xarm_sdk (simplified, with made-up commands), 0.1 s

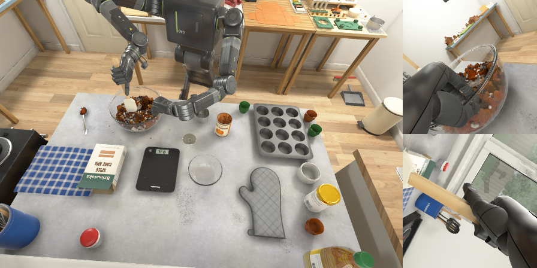R 594 -138 303, 74 -63 -23, 63 77 -9, 0, tips 65 97 77, 23 43 57, 5 44 53, -13 42 47, -29 39 44. L 497 18 103, -11 -40 -91, 23 88 -42, 0, tips 16 -39 124, 20 -54 125, 2 -49 125, -12 -46 122, -27 -51 109. Base. Camera 1067 416 865, -55 -17 -82, -35 94 4
right.set_servo_cartesian([593.8, -137.8, 303.5, -158.7, 75.9, 161.2])
right.set_gripper_position(0)
right.move_thumb(64.6, 97.4, 76.6)
right.move_index(22.7, 42.7, 57.1)
right.move_middle(5.4, 44.2, 52.7)
right.move_ring(-12.5, 41.7, 46.5)
right.move_little(-28.5, 39.3, 44.4)
left.set_servo_cartesian([497.1, 18.2, 103.1, -155.3, -0.1, 165.2])
left.set_gripper_position(0)
left.move_thumb(16.4, -39.4, 123.6)
left.move_index(20.4, -54.1, 125.5)
left.move_middle(1.9, -48.9, 125.0)
left.move_ring(-12.1, -46.4, 122.1)
left.move_little(-27.2, -50.6, 109.1)
base.move(0.0, 0.0, 0.0)

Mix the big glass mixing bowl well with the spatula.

right.set_servo_cartesian([620.8, -108.3, 314.8, -161.1, 74.9, 164.0])
right.move_thumb(64.3, 95.2, 79.4)
right.move_index(23.3, 45.1, 56.5)
right.move_middle(5.5, 46.7, 53.2)
right.move_ring(-12.5, 43.2, 46.7)
right.move_little(-28.5, 39.6, 42.7)
left.set_servo_cartesian([496.9, 17.4, 104.0, -155.0, 0.0, 164.9])
left.move_thumb(12.8, -73.7, 104.5)
left.move_index(19.2, -32.6, 114.8)
left.move_middle(4.7, -39.2, 119.1)
left.move_ring(-11.8, -44.4, 120.9)
left.move_little(-27.1, -50.6, 109.1)
base.move(-0.2, -0.1, 0.0)
